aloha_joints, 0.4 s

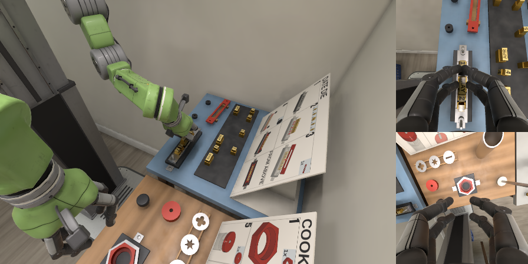R joints 4 -35 77 73 122 148 -139, 425 -211 192, 4 3 -100, -24 -97 -4, 30, tips 18 -23 147, 18 22 146, -18 22 146, -18 -23 147. L joints -24 -12 29 83 28 -144 -107, 406 175 71, 0 50 -87, 100 0 0, 0, tips 18 5 146, 18 -8 146, -18 -12 147, -18 15 146. Torso joints 839. Base. Camera 645 -232 566, -29 63 -72, 90 44 2
[-0.426, -0.206, 0.506, 1.451, 0.487, -2.513, -1.864, 0.00, 0.018, 0.005, 0.146, 0.018, -0.008, 0.146, -0.018, -0.012, 0.147, -0.018, 0.015, 0.146, 0.061, -0.619, 1.349, 1.279, 2.131, 2.578, -2.422, 0.24, 0.018, -0.023, 0.147, 0.018, 0.022, 0.146, -0.018, 0.022, 0.146, -0.018, -0.023, 0.147, 0.839, 0.000, 0.000, 0.000]

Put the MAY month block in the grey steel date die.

[-0.428, -0.195, 0.483, 1.440, 0.461, -2.472, -1.881, 0.00, 0.018, 0.003, 0.144, 0.018, -0.004, 0.145, -0.018, -0.007, 0.145, -0.018, 0.009, 0.145, 0.061, -0.619, 1.348, 1.279, 2.131, 2.578, -2.422, 0.24, 0.018, -0.023, 0.147, 0.018, 0.023, 0.147, -0.018, 0.023, 0.147, -0.018, -0.023, 0.147, 0.839, 0.000, 0.000, 0.000]
